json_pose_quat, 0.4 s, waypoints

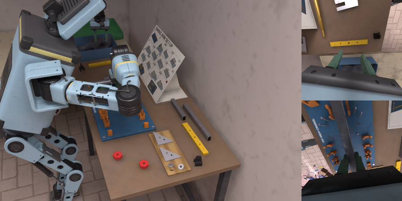R 385 -143 149, 2 0 -100, 100 2 2, 20. L 389 389 179, -1 0 -100, -97 26 1, 54. Base. Camera 92 -1390 1036, 27 76 -60, 95 -32 2
{"right": {"position": [0.385, -0.143, 0.149], "rotation": [0.005, 0.702, 0.713, 0.006], "gripper": 0.020}, "left": {"position": [0.389, 0.389, 0.179], "rotation": [0.002, 0.609, -0.793, -0.003], "gripper": 0.054}, "base": [0.000, 0.000, 0.000]}

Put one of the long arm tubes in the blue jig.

{"right": {"position": [0.293, -0.070, 0.125], "rotation": [0.002, 0.705, 0.710, 0.003], "gripper": 0.000}}
